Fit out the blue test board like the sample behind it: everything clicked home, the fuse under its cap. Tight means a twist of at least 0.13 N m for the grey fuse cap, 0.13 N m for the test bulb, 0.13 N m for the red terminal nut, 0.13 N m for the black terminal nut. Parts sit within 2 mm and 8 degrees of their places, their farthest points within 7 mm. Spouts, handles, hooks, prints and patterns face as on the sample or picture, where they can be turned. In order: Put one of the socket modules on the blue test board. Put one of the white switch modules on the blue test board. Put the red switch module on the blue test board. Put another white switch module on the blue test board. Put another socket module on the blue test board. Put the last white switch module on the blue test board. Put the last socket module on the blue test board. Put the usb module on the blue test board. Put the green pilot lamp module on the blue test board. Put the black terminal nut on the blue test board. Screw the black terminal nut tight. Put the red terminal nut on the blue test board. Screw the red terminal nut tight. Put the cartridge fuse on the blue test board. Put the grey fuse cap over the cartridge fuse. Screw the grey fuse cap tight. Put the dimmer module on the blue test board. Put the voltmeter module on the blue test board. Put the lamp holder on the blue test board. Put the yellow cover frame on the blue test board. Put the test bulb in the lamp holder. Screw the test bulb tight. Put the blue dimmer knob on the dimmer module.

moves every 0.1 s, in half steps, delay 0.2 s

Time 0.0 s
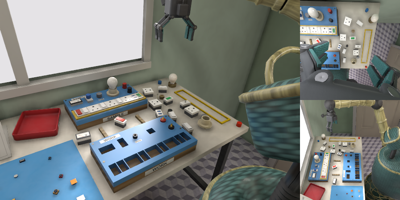C531 R524552448500600500595500532112e629522394

hold
R498508499500506500500
R494520498500518500500
R490536498500530500500
R486552495500538500460
R483570493500548500460e490492486
R480584493500556500461e485490482
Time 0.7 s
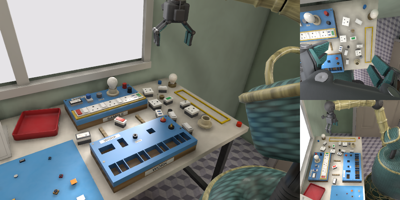C531 R523557448500600500599500516109e628521392

R477592494500562500500e479488478
R479594492500564500500e473486476
R479596492500564500500e466486476
R480598493500562500500e460488477
R480594493500560500500e456490476
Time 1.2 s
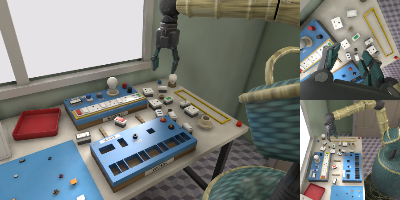C531 R517581446500600500592500462064e623518387

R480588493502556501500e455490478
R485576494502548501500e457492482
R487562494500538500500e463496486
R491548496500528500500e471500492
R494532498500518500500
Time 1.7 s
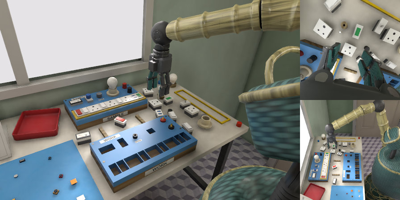C531 R513605445500600500562500421064e611515381

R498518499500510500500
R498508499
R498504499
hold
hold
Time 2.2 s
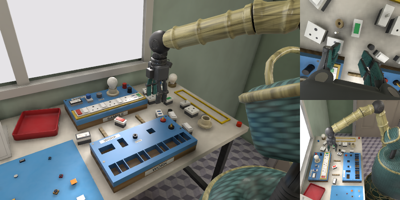C531 R511612444500600500551500414064e606515380

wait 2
R500486500500492500500
R499472502502482501500
R499466504502464501500
R497470508500446500488e533516540
R498478510498426499500e537524558
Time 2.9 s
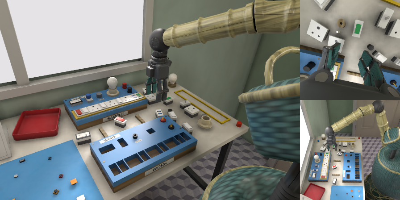C531 R511609444500600500557500418064e608515380

R498484510500414500500e538530564
R495490511500408500500e536536567
R496496512500406500500e532540569
R496504512498410499500e527540566
R498508510500416500500e522538559
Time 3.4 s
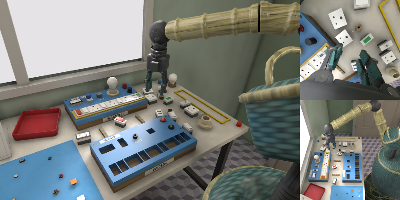C531 R511603447500600500596500473052e617522394

R497514508500428500500e517536549
R498518506500442500500e513532541
R498520503500462500500e506522529
R499520502500480500500e503512517
R500514500500490500500
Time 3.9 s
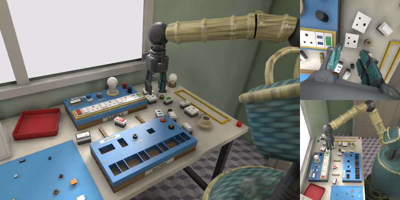C531 R510606450500600500590500544052e623532409

R500508500
hold
hold
hold
hold
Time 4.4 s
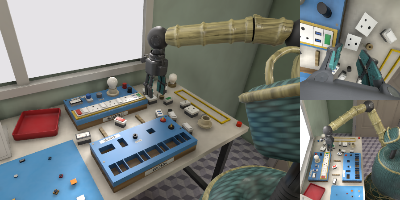C531 R510609450500600500585500553052e623534412

hold
R501508498500502500500
R501514498
R500520497
R498524499
R500526500
R500524500
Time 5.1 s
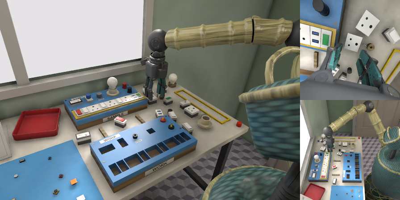C531 R510613449500600500585500552052e623534412

R500516500
R500510500
hold
hold
R500498500500500500483
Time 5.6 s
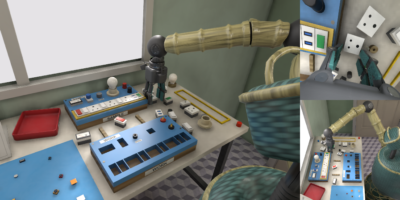C531 R510618450500600500585500552052e622535413

hold
hold
hold
hold
hold
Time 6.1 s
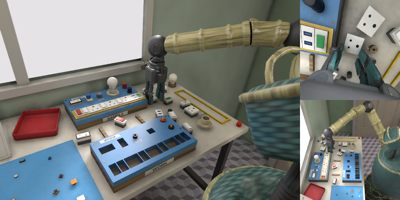C531 R510617450500600500585500552044e622535413

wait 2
R498486499
R498470499e504498498
R500454500
R501446498
R498438489500496500500
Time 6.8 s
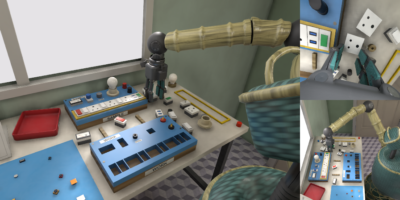C531 R510613450500600500585500552043e623535413

R496440475500488500500
R493454451500474500500e510494490
R491466425500462500500e512496494
R489478409498454499500e510496493
R488482399498448499500e507496493
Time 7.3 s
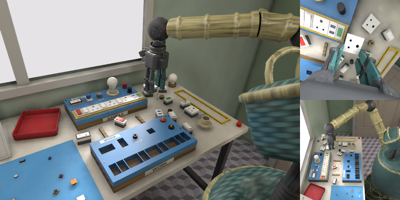C531 R509599442500600500577500563043e624531408

R489488394498444499500e503498495
R488490391498444499500e501498498
R485494389498444499500e494500501
R485498389497444500500e489500502
R487502390497444500500e485500504
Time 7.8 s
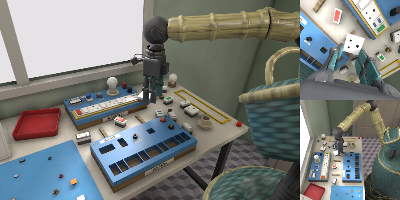C531 R506595414500600501538499593043e626530406

R488502391498444499500e479502505
R487506390498442499500e472504505
R486508392497444500500e468504504
R488512396497446500500e462502505
R489514401498450499500e459504506
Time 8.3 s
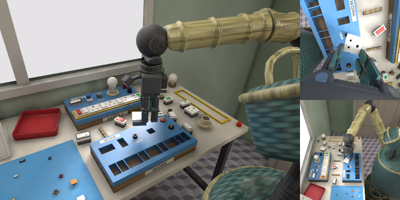C531 R502595384500600501485499599043e621530406

R490520414498456499500e459506506
R490522431497464500500e464508506
R495522455497476500500e475506507
R497522473499488502500e483506507
R498516489500494500500e491504506
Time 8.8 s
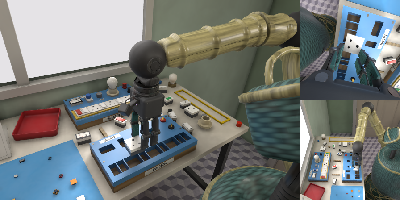C531 R499599362500600500448500585043e611530407

R500508497
hold
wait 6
R498508499
R498514496
R498514496
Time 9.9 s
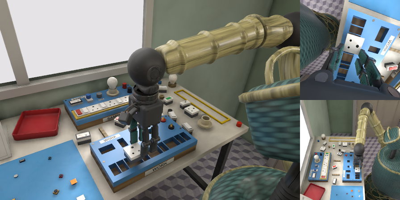C531 R499602360500600500444500583043e608531408

R498510499499500502500
R500508500
R500508500
R500510500
R500510500
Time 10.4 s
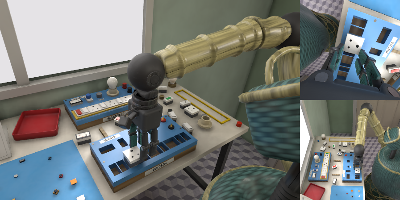C531 R499605359500600500444500583043e608531408

R500510500
R500508500
R500506500
hold
hold
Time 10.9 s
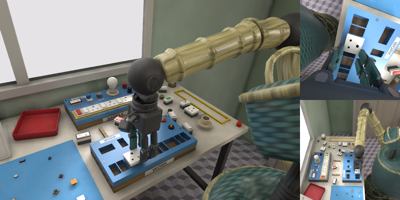C531 R499608359500600500444500583043e607532408

hold
R500498500500500500510
hold
hold
hold
R495500497
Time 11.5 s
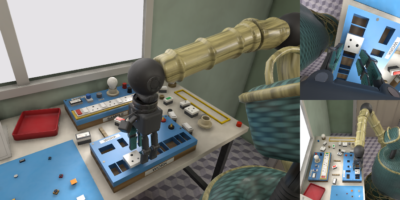C531 R499608359500600500444500583054e607532409

R490500493
R487500491
R485500490
R485500490
R485500490e481502499
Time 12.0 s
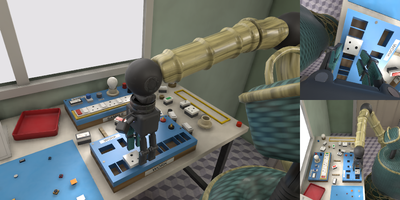C531 R497608358500600500444500583054e605531408

R485500490
R485500490
R489500492
hold
hold
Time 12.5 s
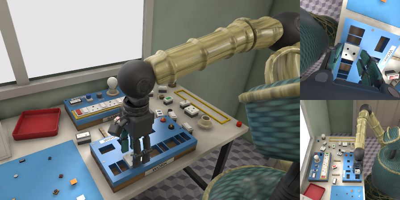C531 R493608355500600500444500583054e600531406

hold
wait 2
R500506500
R500514500
R500512500
hold
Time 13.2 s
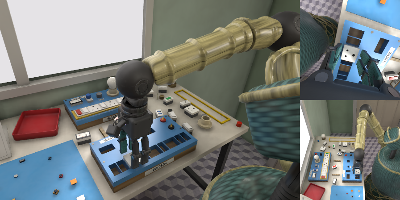C531 R492609355500600500444500583054e600531406

hold
R500500500500500500481
hold
hold
hold
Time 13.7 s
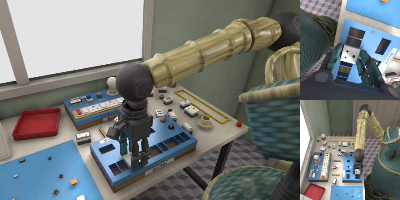C531 R492610355500600500444500583046e599531406

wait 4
R498504499
R498508499
R500518500
R500528500
R500536500
R500542500
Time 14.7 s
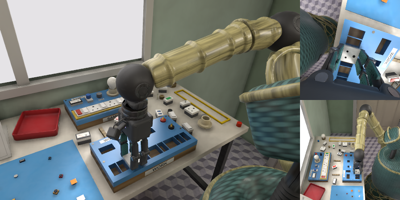C531 R492610355499600500444500583044e599531406

hold
R500538500
R500524500e493510507
R500510500
R500502500
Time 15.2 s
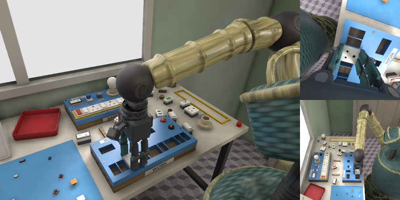C531 R492611355500600500444500583044e599531406

R500496500
hold
hold
R500498500500500500510
R500500500
hold
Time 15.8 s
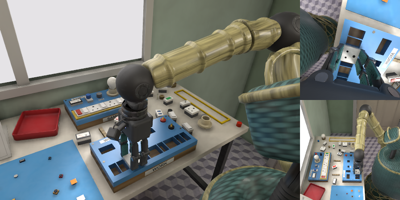C531 R492611355500600500444500583045e599531406

hold
hold
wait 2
R498488499
R500476503
R505468518500508500500
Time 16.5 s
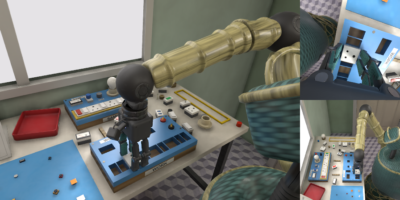C531 R492610355500600500444500583054e599531406

R508470540500520500503e529496501
R513474565500532500500e541498504
R519480584500540500500e550498506
R522484597500546500500e554498504
R522488604500548500500e552500502
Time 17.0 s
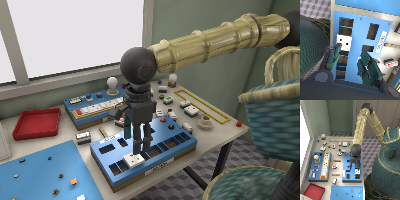C531 R495603366500600500460500592057e606530406

R523492607501550498500e548500502
R523494609501552498500e542500500
R522496608503550500500e537500499
R522498608503550500500e533500499
R523500607503552500500e527500500
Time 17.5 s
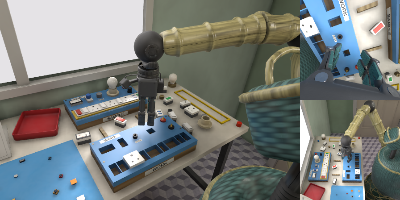C531 R501600394500600499505501600057e619530407

R523500609502552501500
R523502609502550501500
R522502608501550498500e510502502
R522504608501552498500e505504506
R520506610503552500500e503506507
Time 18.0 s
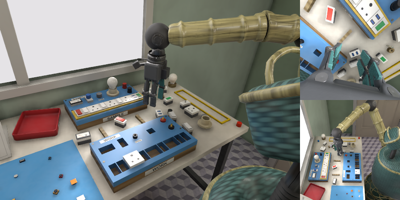C531 R508601424500600499550501586057e627531408

R523506609503552500500
R522508608503550500500
R522510608503550500500e489508512
R522512608503550500500e487512515
R521514605502550501500e481512516
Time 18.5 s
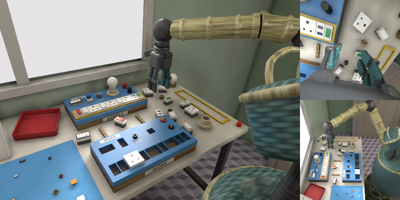C531 R514602453500600499585500553057e627533410

R518516596502546501500e478512517
R516520585503540500500e478512517
R512522570501532498500e481512516
R508520547501522498500e486510512
R505518528503514500500
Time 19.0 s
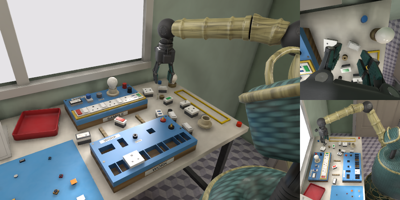C531 R520607479500600499599500514057e623537415

R502512511
R499508504500502500500
hold
hold
hold
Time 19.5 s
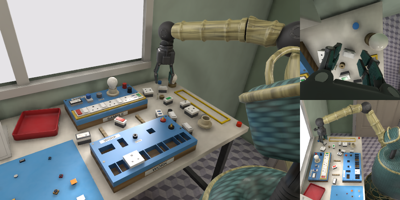C531 R522611485500600499600500505057e621538417

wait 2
R500506500
R499514502
R499520502
R498522499
R498522499
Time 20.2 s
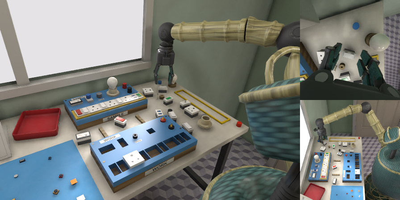C531 R521612485500600500600500505057e620539418

R500522500
R500516500
R500508500
hold
hold
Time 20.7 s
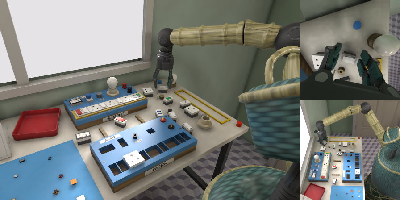C531 R521618485500600500600500505057e620540419

R500500500502500501478
hold
hold
hold
hold
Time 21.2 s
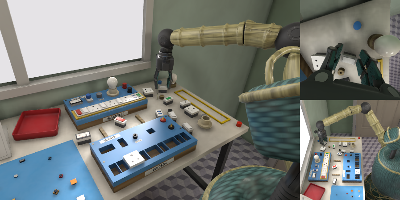C531 R521618485499600500600501505044e621540419

hold
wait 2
R500484497
R499468492500498500500e502496494
R493452475500490500500e505490489
R487446456500480500500e507484483
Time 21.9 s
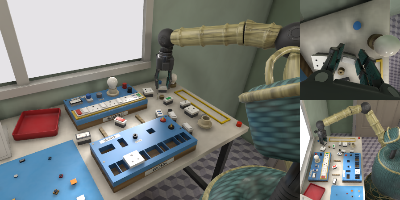C531 R521617485499600500600501505043e621539418

R481446430500470500500e509478477
R476454412500462500500e511478474
R473464403498458499500e511482478
R472470397498454499500e508486481
R472476394498454499500e507488483
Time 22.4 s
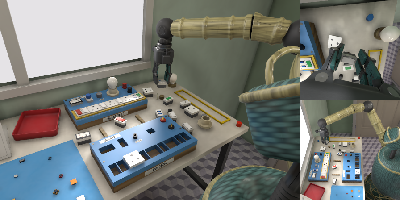C531 R517604471499600501596500526043e623535413

R470480393498454499500e503488485
R469484395498452499500e499490487
R470486393497452500500e498492489
R470488393497452500500e494494491
R468490392499452502500e490494493
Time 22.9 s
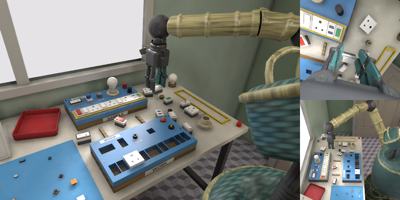C531 R509598443500600501576499564043e624531408

R468494392500452500500e483496496
R471496392498454499500e479496495
R471498392497454500500e475496497
R468498392497452500500e470498498
R468500392498452499500e465500497
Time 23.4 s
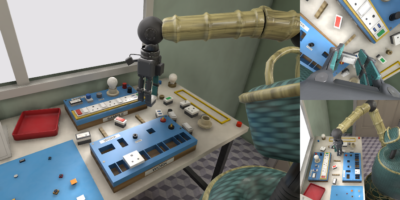C531 R501595414500600501541499591043e621529405

R468502392498452499500e458500497
R468504392497452500500e456500496
R470504393497452500500e452500495
R470508393498452499500e446502496
R469510395498454499500e443502494
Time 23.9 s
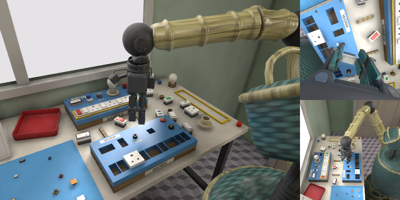C531 R492595384500600500497500600043e611528403

R471514399497456500500e441504493
R472516407499458502500e443506494
R477520422499464502500e447508495
R481524437497472500500e456510496
R490524461497484500500e470508501
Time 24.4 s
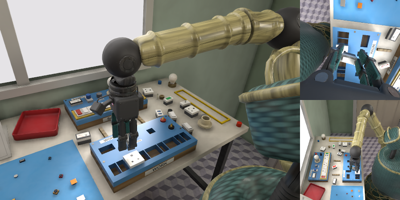C531 R485598357500600501456499590043e596528401

R495522482500494500500e483506503
R498516496500498500500e492504504
hold
R499502502
R500502500
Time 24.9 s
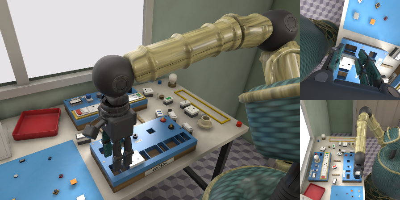C531 R482604348500600500444500583043e589530401

hold
hold
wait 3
R500502500
R502506501
R502510501
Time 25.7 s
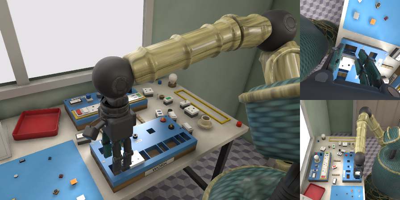C531 R482604348500600500444500583043e589530401

R500510500
R501510498
R501510498
R500512500
R498516499
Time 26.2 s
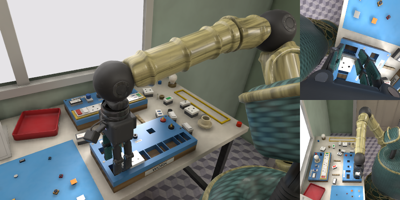C531 R482607348500600500444500583043e588530401

R500524500
R500522500
R500532500
R500536500
R500542500
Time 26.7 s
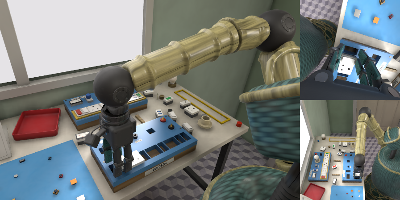C531 R482609348500600500444500583043e588530401

R500546500e491516516
hold
R502536501
R500522500
R500508500
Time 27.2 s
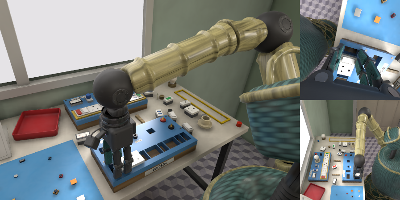C531 R482611348501600500444500583043e587531402

R500500500
R500494500
hold
R500492500
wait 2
R500496500500500500510
R500498500
